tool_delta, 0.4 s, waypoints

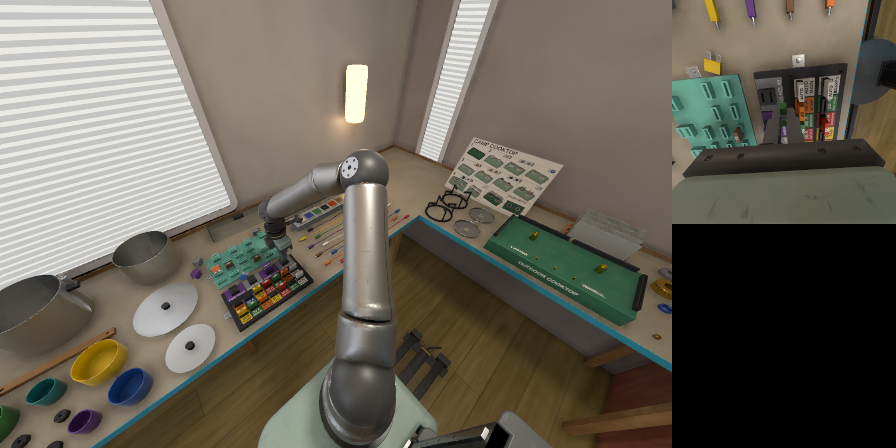R -203 673 543, 0 100 1, 64 1 -77, 7. Base. Camera 772, 0 68 73, 100 0 0

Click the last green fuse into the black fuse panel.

R481575517499500499493 B500500500
